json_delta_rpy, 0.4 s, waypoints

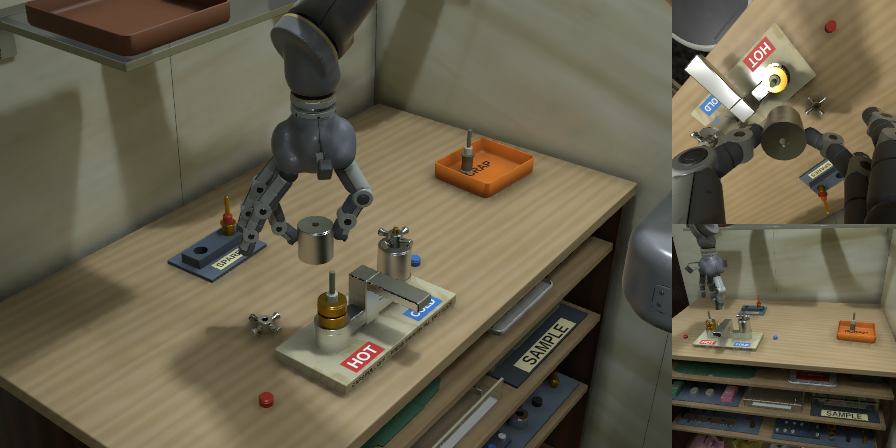R 634 32 180, -1 0 -100, 71 70 -1, 44, tips 0 -35 175, 30 98 175, 0 32 177, -30 99 174. Camera -88 923 860, 53 -68 -51, -79 -61 0

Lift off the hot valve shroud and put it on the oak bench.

{"arm": {"position": {"x": 54.3, "y": -21.2, "z": -80.0}, "rotation": {"roll": 0.0, "pitch": -0.5, "yaw": -0.4}, "grip": 0.19, "thumb": {"thumb_x": 0.0, "thumb_y": 20.0, "thumb_z": -6.0}, "index": {"index_x": 0.0, "index_y": -3.1, "index_z": 1.5}, "middle": {"middle_x": 0.0, "middle_y": -30.1, "middle_z": -10.1}, "ring": {"ring_x": 0.0, "ring_y": -3.8, "ring_z": 1.6}}}
